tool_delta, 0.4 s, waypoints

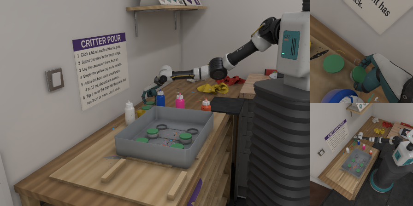R -52 521 1584, 0 100 0, -91 0 41, 53, tips 15 13 124, 24 81 126, 6 81 126, -10 40 66, -21 39 59. Base. Camera 568, -1 32 95, 100 4 0

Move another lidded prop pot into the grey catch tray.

R500500459500500500483t500513499i500493500m500493498r500500496l502500495 B500500500
